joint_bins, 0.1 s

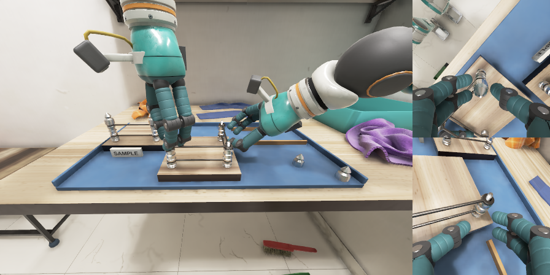R joints 68 66 -65 126 -147 41 -75, 496 -72 52, 53 55 -64, 85 -36 39, 27, tips 0 -23 145, 12 22 147, -12 22 147. L joints 96 48 -67 117 -94 93 128, 405 62 94, 0 0 -100, 78 62 0, 22, tips 0 20 145, 12 -19 146, -12 -19 146. Torso joints 421. Base. Head -1 28. Camera 192 -1 202, 89 -1 -46, -1 -100 0

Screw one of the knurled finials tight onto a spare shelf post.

128 128 128 128 128 128 128 69 128 128 128 128 128 128 128 128 128 127 127 130 128 127 130 170 45 128 128 128 128 128 128 128 128 128 128 128 128 128 128 128
